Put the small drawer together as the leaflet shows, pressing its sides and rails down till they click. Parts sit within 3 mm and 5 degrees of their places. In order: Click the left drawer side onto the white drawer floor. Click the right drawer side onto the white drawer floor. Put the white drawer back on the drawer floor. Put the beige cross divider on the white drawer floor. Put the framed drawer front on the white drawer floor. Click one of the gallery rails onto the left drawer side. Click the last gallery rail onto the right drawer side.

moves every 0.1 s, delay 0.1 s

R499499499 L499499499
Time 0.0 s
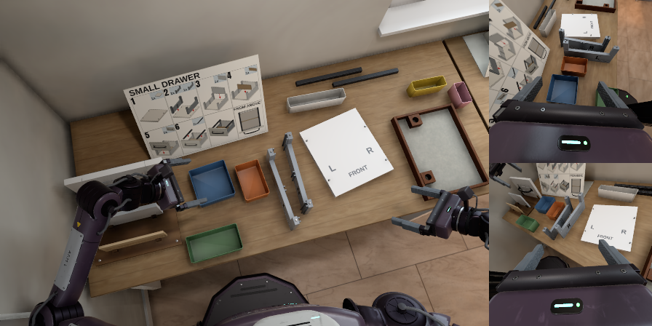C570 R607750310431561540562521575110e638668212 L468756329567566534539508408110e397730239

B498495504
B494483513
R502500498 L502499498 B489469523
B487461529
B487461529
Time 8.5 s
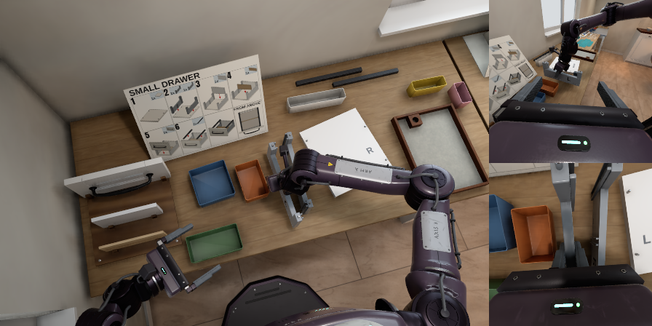C570 R530798343490594532596500530016e609714310 L477738282579527556558500418110e437741172

R502475500
R505467502e503483503
R511462507500499500500e508472503
R519463513500498500500e514463501 L502499499
R529471520499497500500e522469496
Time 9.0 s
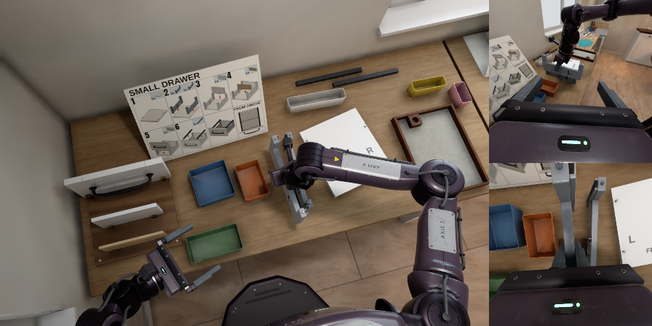C570 R533782346489594533595500531016e613702311 L477738282579527556558500418110e437741172

R536481525499496500500e527483491
R539495527500496500500e527495489
R539507527500497500500e524502489
R536519525500497500500e519510490
R532527523501497500500
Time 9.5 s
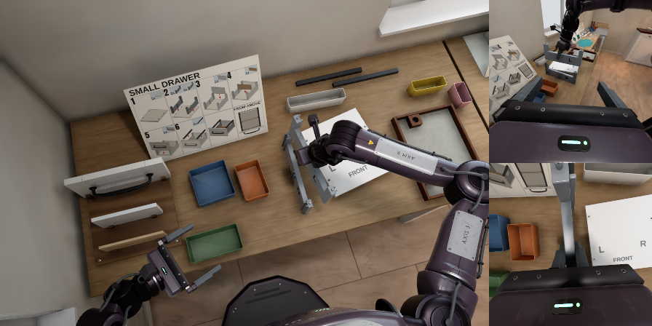C570 R552778360487594531593501537016e627699305 L478737282579527556558500418110e437741172

R530532520501497500500
R527531519500497500500
R521531514500498500500
R514528508
R506520503
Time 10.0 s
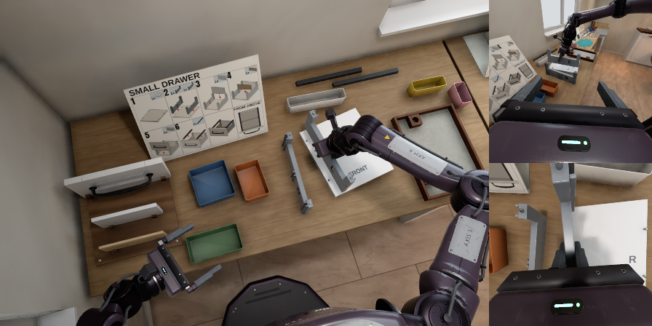C570 R566797371486594531591500542016e629706303 L478737282579527556558500418110e437741172

R501512500
R500505499
R500501498
hold
hold
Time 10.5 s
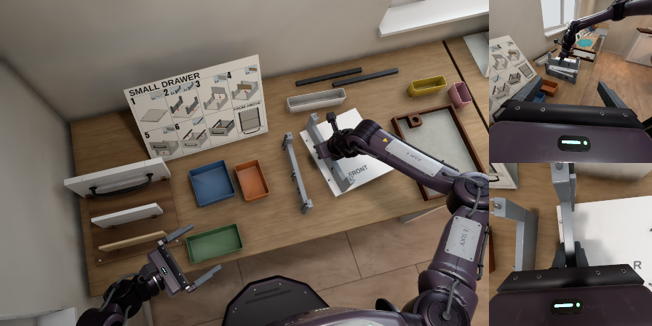C570 R567802371486594531591500542016e629707303 L478738282579527556558500418110e437741172

hold
hold
hold
R500498499
hold
hold
R500499499
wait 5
R499499498
R497499497500499500500
R496500497
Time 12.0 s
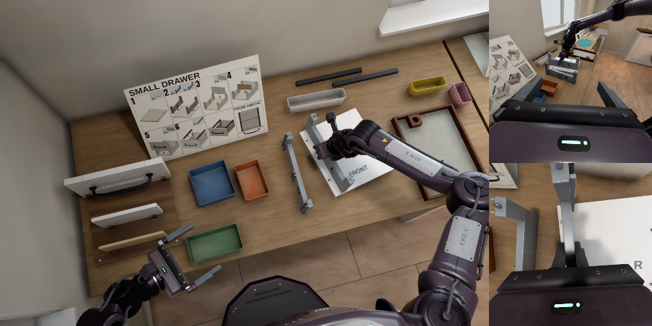C570 R566802371485594531591500542016e628708303 L478738282579527556558500418110e437741172

R496500497
R496500496
R495500496
R495501497
R496502497
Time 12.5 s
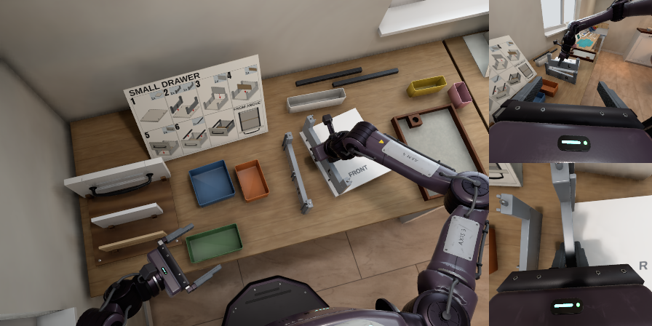C570 R564803369485594531591500542016e627708304 L478738282579527556558500418110e437741172

R497503497
R499503498
R500503499
R501504499
R501504499
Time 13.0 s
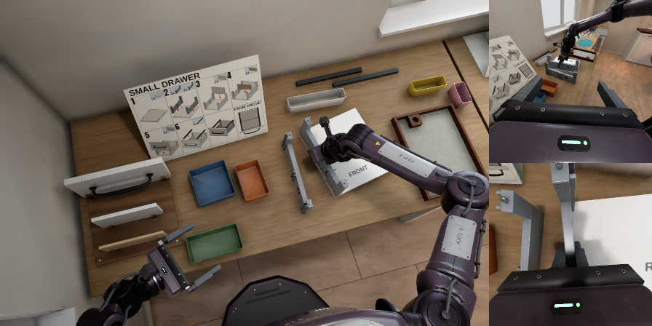C570 R563805369485594531591500542016e626710304 L478738282579527556558500418110e437741172

R500504499
R500504499
R500505498
R501507498
R501510498
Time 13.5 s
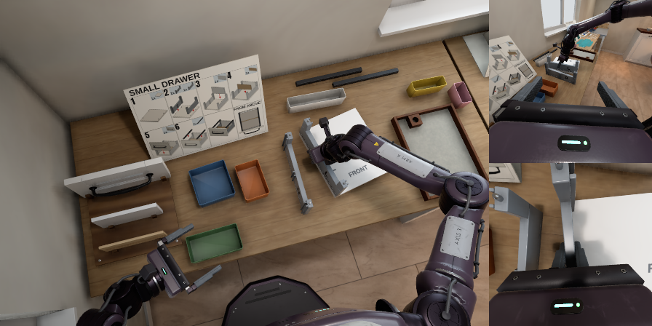C570 R563807369486594531591500542016e625710305 L478737281579527556558500418110e437741172

R501512498
R500513498
R501500499
hold
hold
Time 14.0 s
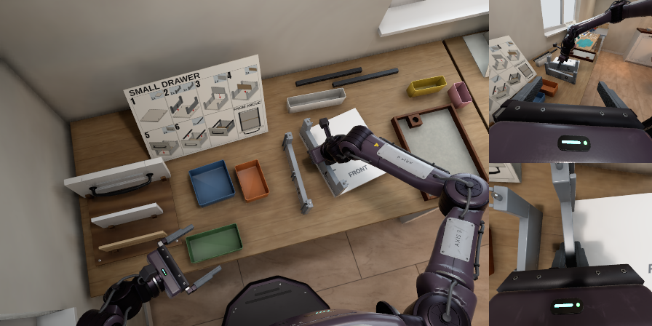C570 R563807369485594531591500542016e626710304 L478738282579527556558500418110e437741172

hold
hold
hold
R500499498
R500498498
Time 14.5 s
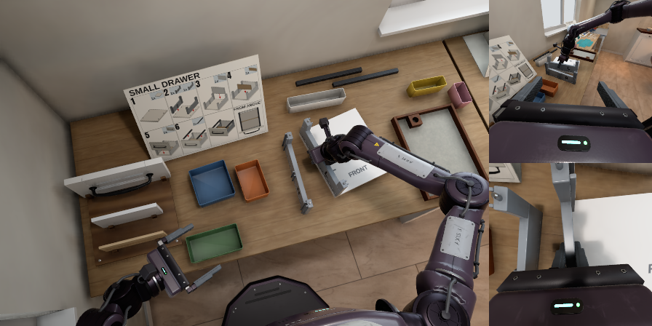C570 R563807369485594531591500542016e626710304 L478738282579527556558500418110e437741172

hold
hold
R500500498
R500502499
hold
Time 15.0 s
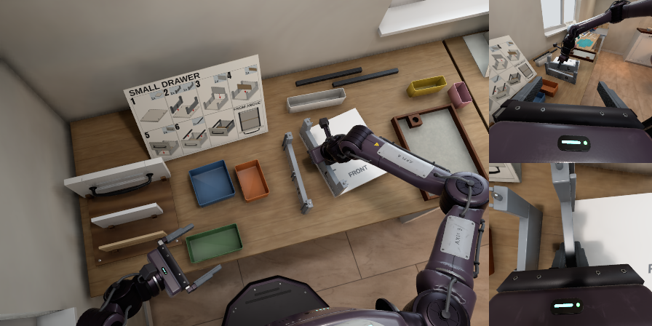C570 R563807369485594531591500543016e626710304 L478737282579527556558500418110e437741172

hold
hold
R500499500
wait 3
R500499499
hold
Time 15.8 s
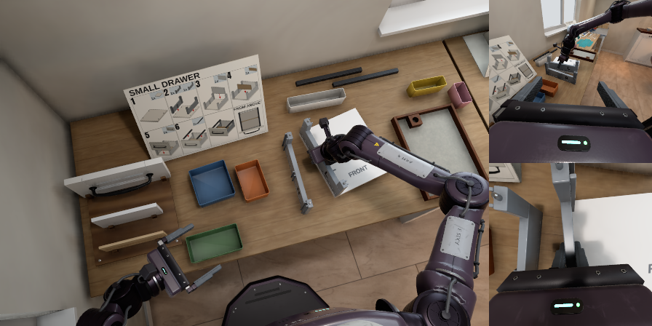C570 R563807369485594531591500543016e626710304 L478737282579527556558500418110e437741172

hold
hold
R500499499500500500518
hold
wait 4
R501499499
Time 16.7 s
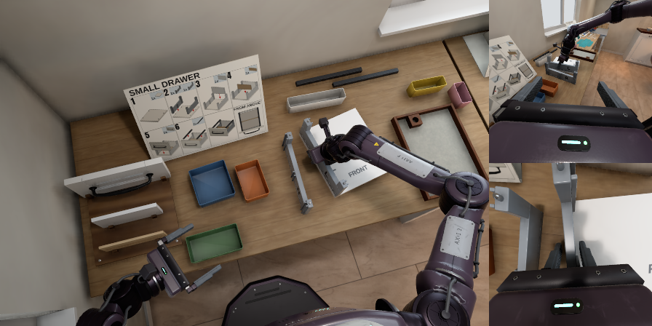C570 R563807369485594531590500543034e626710304 L478738282579527556558500418110e437741172

R501496499
R501490499
R501480498
R501473498500500500512
R498474495
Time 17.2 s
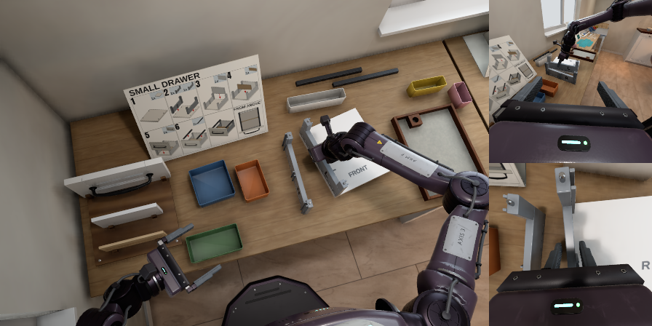C570 R563799369485594531590500543034e628707304 L478737282579527556558500418110e437741172

R495480490500502500500
R490488482499505499500
R484493473499507499500
R478494465500508500500
R477494462500509500500
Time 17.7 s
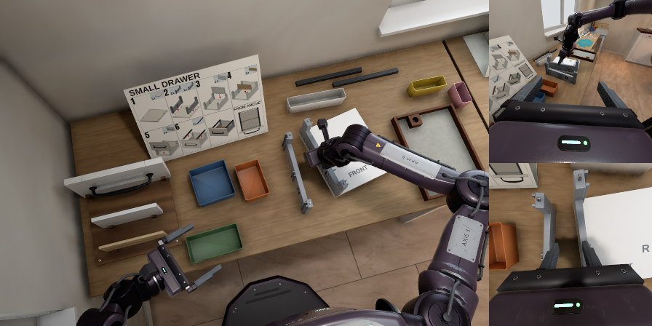C570 R555792357489594532594500534046e628706304 L478738282579527556558500418110e437741172

R480495465500508500500
R483498471500507500500
R488507480500505500500
R493514488
R498514494500501500500
